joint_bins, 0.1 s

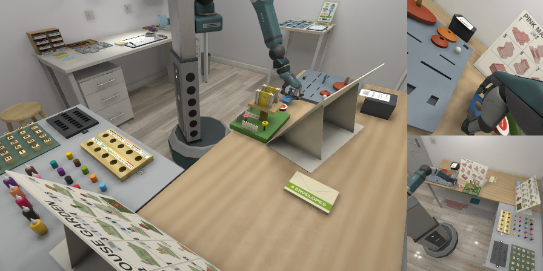R joints 73 71 77 -6 1, 274 -633 819, 1 -1 -100, 29 -96 1, 26, tips 16 19 107, 16 75 108, 7 44 64. Torso joints 748. Base. Camera -473 -1398 1357, 26 74 -62, 94 -35 -2

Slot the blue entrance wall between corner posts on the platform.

128 128 129 124 140 28 128 128 128 128 128 128 128 128 128 128 128 128 128
